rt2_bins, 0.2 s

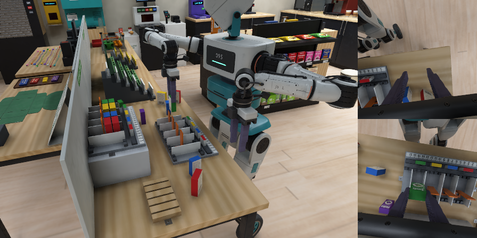R 344 -122 186, 0 0 -100, 24 97 0, 43. L 328 341 163, 1 0 -100, 24 97 1, 54. Base. Camera 912 887 706, -45 -75 -49, -85 53 -3

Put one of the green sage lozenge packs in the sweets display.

0 128 129 109 128 128 128 175 128 128 128 128 128 128 148 128 128 128
